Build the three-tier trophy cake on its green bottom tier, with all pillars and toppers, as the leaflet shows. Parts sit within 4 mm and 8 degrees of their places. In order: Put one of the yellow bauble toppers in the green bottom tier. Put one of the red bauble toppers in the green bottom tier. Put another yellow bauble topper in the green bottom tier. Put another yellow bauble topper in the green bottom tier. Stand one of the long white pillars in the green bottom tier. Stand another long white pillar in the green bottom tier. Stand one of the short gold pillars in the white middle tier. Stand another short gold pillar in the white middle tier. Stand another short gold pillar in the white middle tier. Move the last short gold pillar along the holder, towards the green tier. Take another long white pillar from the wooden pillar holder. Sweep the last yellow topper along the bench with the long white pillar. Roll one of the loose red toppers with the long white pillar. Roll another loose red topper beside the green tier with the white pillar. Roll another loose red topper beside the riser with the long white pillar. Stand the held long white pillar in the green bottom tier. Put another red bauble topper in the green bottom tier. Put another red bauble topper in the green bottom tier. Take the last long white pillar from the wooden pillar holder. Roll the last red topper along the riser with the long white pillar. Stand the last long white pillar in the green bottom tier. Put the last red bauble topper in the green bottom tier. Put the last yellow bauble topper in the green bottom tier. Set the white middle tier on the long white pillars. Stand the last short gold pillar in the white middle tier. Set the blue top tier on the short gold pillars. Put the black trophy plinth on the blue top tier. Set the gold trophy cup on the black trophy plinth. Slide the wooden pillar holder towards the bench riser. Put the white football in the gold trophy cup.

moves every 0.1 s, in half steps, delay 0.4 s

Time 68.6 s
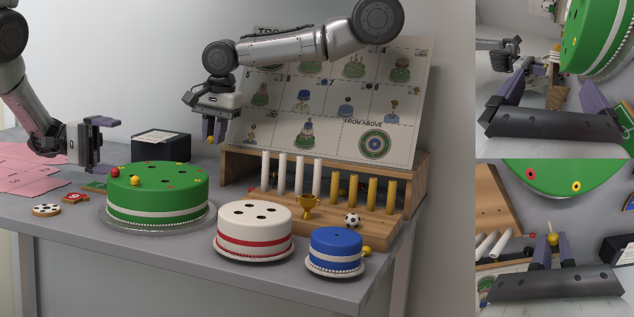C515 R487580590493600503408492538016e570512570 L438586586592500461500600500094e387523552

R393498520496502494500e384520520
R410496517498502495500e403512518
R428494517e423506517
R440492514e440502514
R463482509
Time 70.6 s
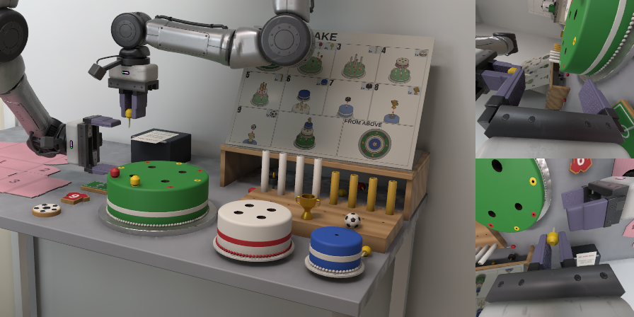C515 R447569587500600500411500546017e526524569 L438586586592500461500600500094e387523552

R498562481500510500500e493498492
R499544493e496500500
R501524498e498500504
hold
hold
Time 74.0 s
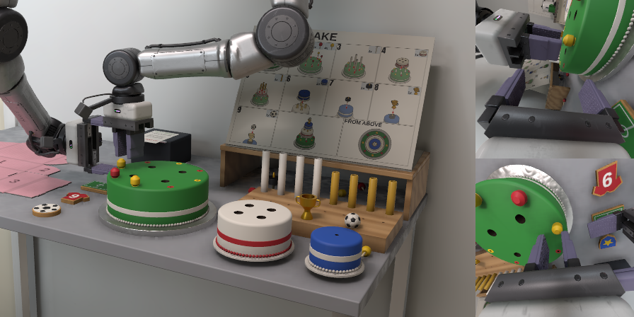C515 R449585569503600497420505560025e526521556 L438586586592500461500600500094e387523552

R610498446500494500500e604456485
R610500446e600450490
R610500446502496501500e597446495
R609500448502496501500
R610500446500496500500
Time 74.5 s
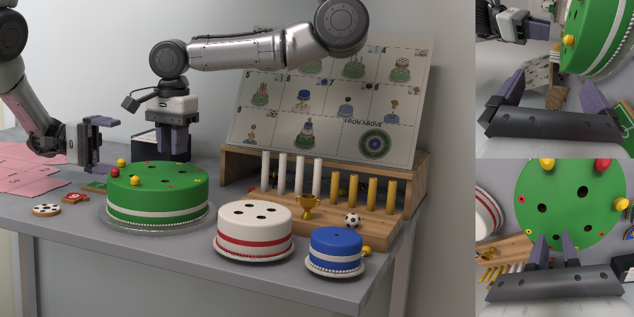C515 R474580557503600497416504555025e552514551 L438586586592500461500600500094e387523552

R611500444499496502500
R610500446499496502500e572440512
R612500447500496500503e564442515
R609504448502496501500e554446512
R608508445502496501500
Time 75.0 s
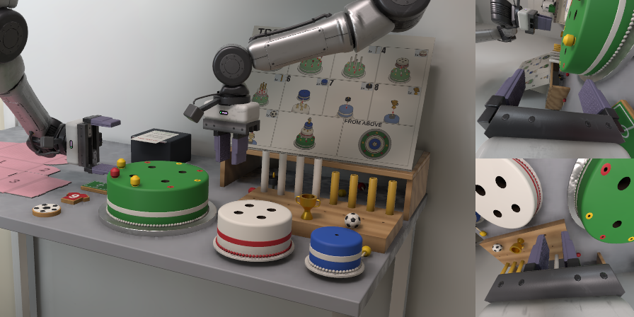C515 R503580543502600498414503551025e577500549 L438586586592500461500600500094e387523552

R606522448500494500500
R600540452500494500500
R589562456500494500500
R579578460500494500500e482518491
R566584467502492501500e470532488
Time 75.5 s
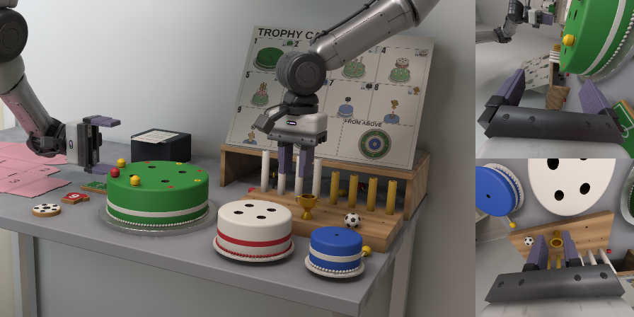C515 R533581529501600499412501548028e593485552 L438586586592500461500600500094e387523552

R552578474e464536483
R538560480500496500500
R524538487
R512518494500498500500
hold
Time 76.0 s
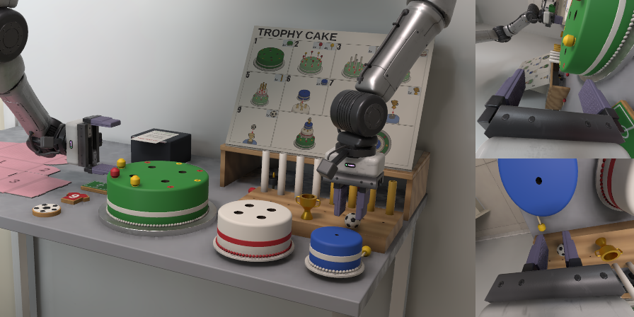C515 R556597518500600500410500543028e591485550 L438586586592500461500600500094e387523552

hold
hold
hold
R502516501
R501530503
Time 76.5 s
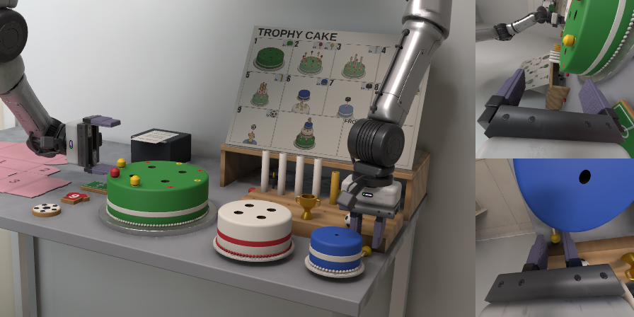C515 R562607514500600500409500541028e586490548 L438586586592500461500600500094e387523552

R498532504
R500524500
R502514501
hold
hold
R501498498500500500497
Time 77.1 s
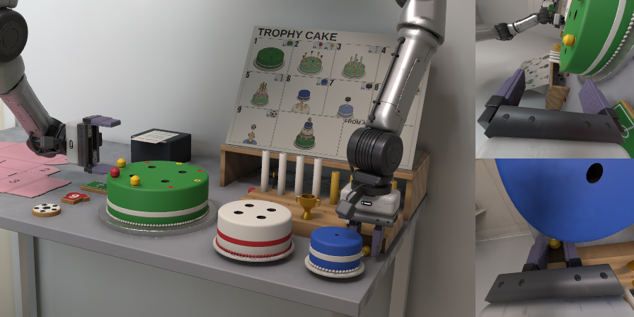C515 R562611515500600500409500541028e583493547 L438586586592500461500600500094e387523552

R501498498500500500496
hold
R501500503500500500497
hold
R500500500500500500497
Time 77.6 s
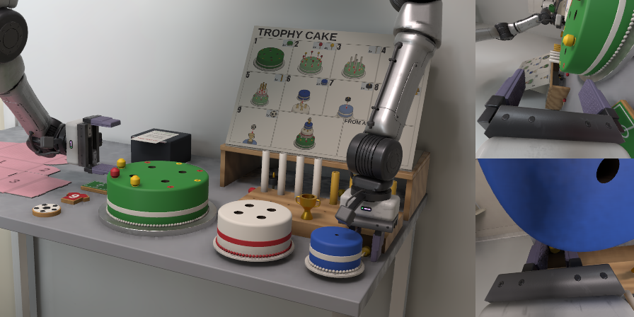C515 R562613515500600500409500541028e581494547 L438586586592500461500600500094e387523552

hold
R500500500500500500497
R500500500
hold
hold
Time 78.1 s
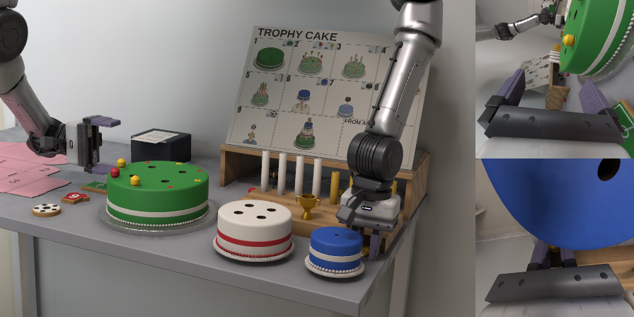C515 R562613515500600500409500541018e582494547 L438586586592500461500600500094e387523552

hold
R500478500
R497456501
R486458507
R465478512e512496512
R435496520
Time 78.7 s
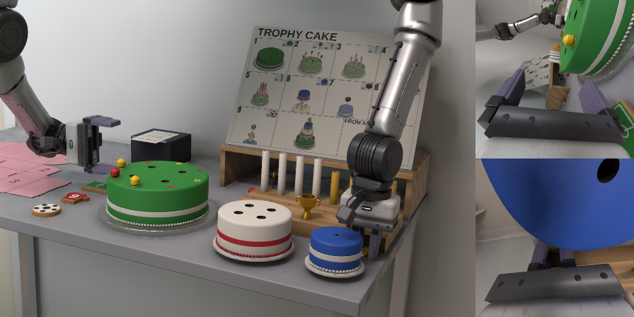C515 R562613515500600500409500541017e582494547 L438586586592500461500600500094e387523552

R421506527
R430516522
R450524516
R472530509
R490532502500500500509
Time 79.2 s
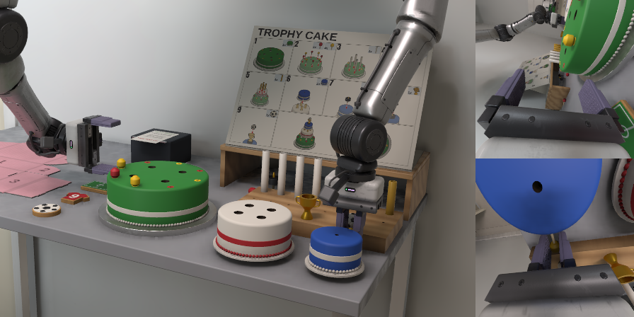C515 R552606518500600500409500541017e586491549 L438586586592500461500600500094e387523552

R500520500
hold
R502500501
hold
hold
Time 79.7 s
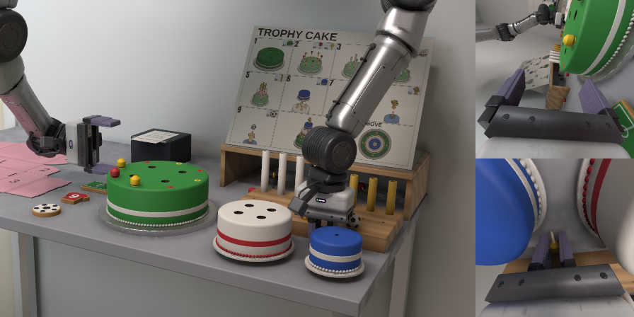C515 R543613521500600500409500541017e579497548 L438586586592500461500600500094e387523552

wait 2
R502472505505500498500e518486504
R503448508511500496500
R506454510515500492500
R506474510518500491500
R500488509513500495500
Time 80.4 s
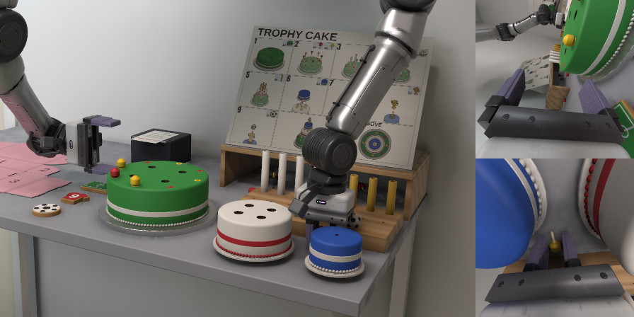C515 R543613521500600500409500541026e578498548 L438586586592500461500600500094e387523552

hold
hold
hold
hold
hold
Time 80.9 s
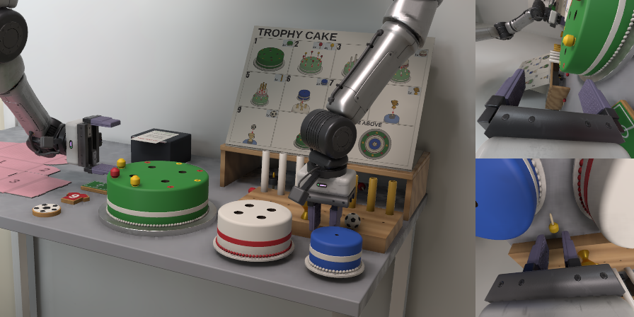C515 R544604524505599512409500541026e582493546 L438586586592500461500600500094e387523552

R502520501
R502538501
R500542504
R500536504
R503520504
R500506500
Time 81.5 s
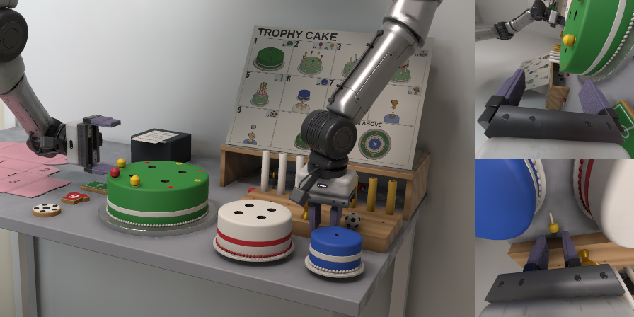C515 R545605524505599512409500540026e581493546 L438586586592500461500600500094e387523552

hold
R500500500500500500497
R500500500500500500496
hold
hold
R500500500500500500497
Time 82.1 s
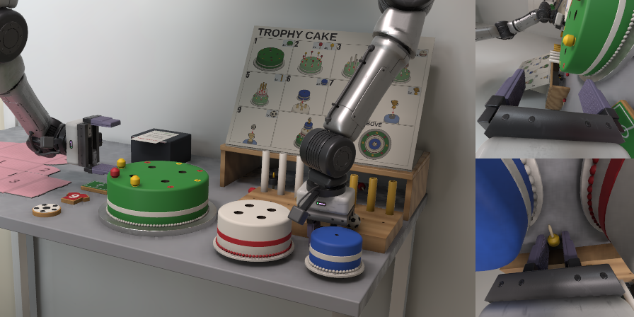C515 R545613524505599512409500540026e577498545 L438586586592500461500600500094e387523552

hold
R500500500500500500497
hold
R500500500500500500497
hold
hold
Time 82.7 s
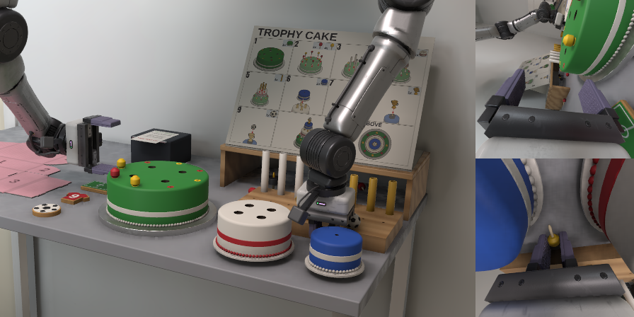C515 R545613524505599512409500540020e577498545 L438586586592500461500600500094e387523552

R499474497
R496444498e536470504
R488424503e547462509
R475414515
R459402527497500501500
R449398538
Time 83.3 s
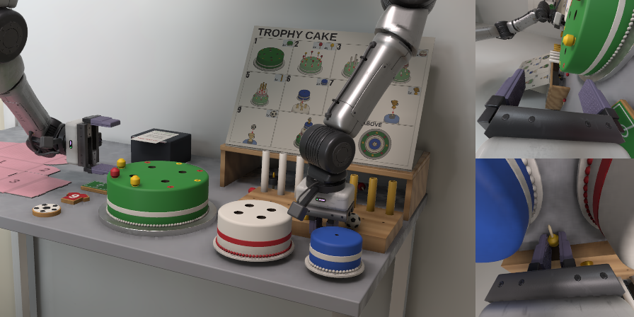C515 R544609524505599512409500541016e578496545 L438586586592500461500600500094e387523552

R436404551496498503500e526480519
R426418558496498503500e512498521
R414440570497500501500e491520514
R405462575497500501500e471540506
R398484580e453556506
